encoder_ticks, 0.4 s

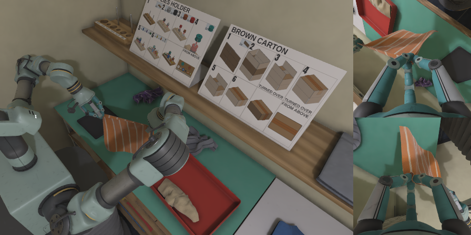R joints 139 24 -138 98 -36 59 62, 479 -58 287, -3 48 -88, -70 62 36, 0, tips 0 -8 144, 3 5 143, -6 0 141. L joints 107 60 -72 140 -101 91 -154, 359 155 287, 29 -43 -85, -78 41 -48, 1, tips 0 7 147, 8 3 148, 6 -8 143. Torso joints 294. Base. Camera 47 -579 1043, 53 46 -71, 70 -71 6
3628,2324,483,3167,1643,2723,2749,0,0,-8,144,3,5,143,-6,0,141,3267,2731,1230,3635,902,3080,301,1,0,7,147,8,3,148,6,-8,143,294,0,0,2048

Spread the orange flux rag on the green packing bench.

3546,2354,543,3188,1550,2657,2832,19,0,10,132,-18,-10,122,17,-10,123,3207,2754,1194,3650,845,3034,295,41,0,-20,128,-30,17,115,26,15,119,294,0,0,2048
